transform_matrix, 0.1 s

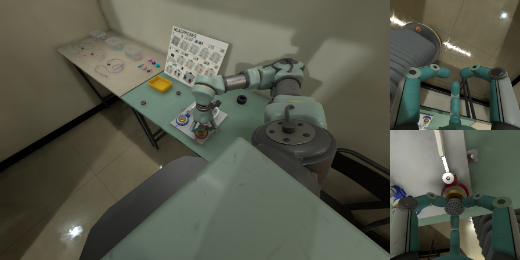R 336 -318 53, 0 0 -100, -83 56 0, 33, tips 0 -25 132, 21 11 131, -22 12 132. L 314 370 200, 0 0 -100, 43 91 0, 22, tips 0 19 133, 17 -10 132, -17 -9 133. Base. Head -41 55. Camera 78 -47 581, 42 -37 -82, -66 -75 0
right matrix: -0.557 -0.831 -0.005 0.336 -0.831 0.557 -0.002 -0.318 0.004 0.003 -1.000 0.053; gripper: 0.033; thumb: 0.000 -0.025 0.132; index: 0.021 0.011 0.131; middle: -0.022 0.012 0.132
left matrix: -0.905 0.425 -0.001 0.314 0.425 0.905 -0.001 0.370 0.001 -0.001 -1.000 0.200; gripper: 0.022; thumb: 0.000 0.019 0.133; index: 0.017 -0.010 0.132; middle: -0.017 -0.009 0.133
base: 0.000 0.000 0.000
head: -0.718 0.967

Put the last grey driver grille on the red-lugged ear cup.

right matrix: -0.556 -0.831 -0.005 0.335 -0.831 0.556 0.001 -0.319 0.002 0.005 -1.000 0.038; gripper: 0.018; thumb: 0.000 -0.020 0.130; index: 0.014 0.008 0.128; middle: -0.014 0.008 0.128
left matrix: -0.905 0.425 -0.002 0.314 0.425 0.905 -0.001 0.370 0.001 -0.002 -1.000 0.200; thumb: 0.000 0.018 0.133; middle: -0.016 -0.009 0.133
head: -0.716 0.967
